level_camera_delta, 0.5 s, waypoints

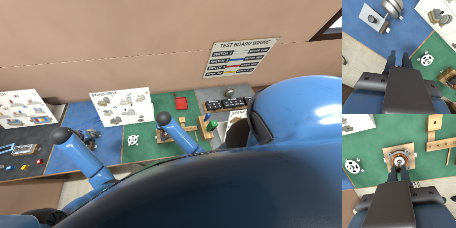R -43 725 292, -3 99 17, 99 0 15, 14. L -493 691 194, -12 98 17, 82 0 57, 22. Base. Camera 1740, 0 87 49, 100 0 0

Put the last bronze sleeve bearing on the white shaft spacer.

R499551500500500500487 L500500500 B500500500
